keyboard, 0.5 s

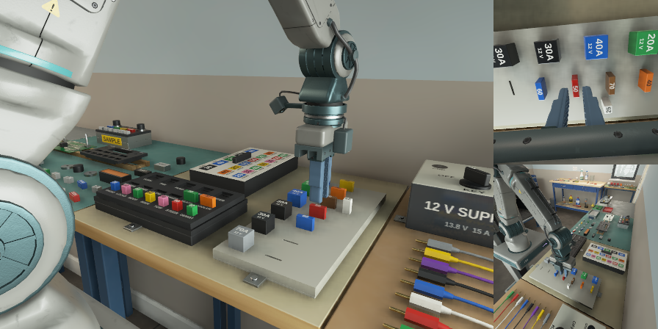R 124 213 541, 1 100 0, 56 0 83, 18. Base. Camera 275, 0 29 96, 100 0 0

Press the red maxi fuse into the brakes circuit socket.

> f21 w1
